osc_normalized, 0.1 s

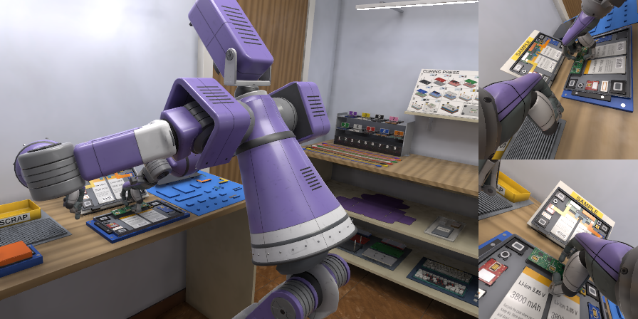R 478 133 823, 12 4 -99, 99 1 12, 16, tips 17 25 107, 18 67 108, 7 45 64, -10 42 57. L 461 322 861, -2 1 -100, -71 70 2, 0, tips 21 -44 80, 17 -48 125, 7 -43 74, -10 -40 66. Base. Camera -536 728 1316, 64 -72 -25, -74 -67 5

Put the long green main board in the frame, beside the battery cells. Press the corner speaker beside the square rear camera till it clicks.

[0.000, 0.000, -0.007, 0.000, 0.000, 0.000, 0.99, 0.000, 0.000, 0.000, 0.000, 0.000, 0.000, 0.000, 0.000, 0.000, 0.000, 0.000, 0.000, 0.000, 0.000, 0.000, 0.000, 0.000, 0.000, 1.00, 0.000, 0.000, 0.000, 0.000, 0.000, 0.000, 0.000, 0.000, 0.000, 0.000, 0.000, 0.000, 0.000, 0.000, 0.000]
